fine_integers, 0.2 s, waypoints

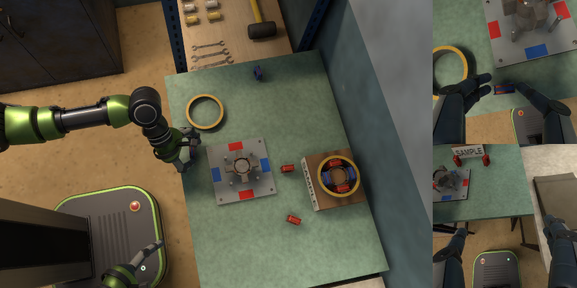R 340 -154 129, 64 0 -77, 0 -100 0, 126, tips 0 -75 146, 12 74 147, -12 74 147. L 457 152 32, 47 -1 -88, -29 -94 -15, 42, tips 0 29 144, 12 -30 146, -12 -31 146. Base. Camera 468 -118 982, 6 28 -96, 98 -20 0
33971,-15408,12942,29541,-28,10660,12610,0,-7486,14558,1152,7366,14673,-1151,7365,14673,45694,15229,3167,-29337,5009,-7341,4197,0,2854,14423,1152,-3042,14598,-1152,-3065,14618,0,0,0

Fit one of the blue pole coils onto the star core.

34019,-15426,12923,29546,90,10662,12610,0,-7483,14560,1151,7360,14675,-1152,7360,14675,45708,15227,3207,-29325,5132,-7363,4989,0,3322,14536,1151,-3327,14650,-1151,-3328,14670,-39,8,3
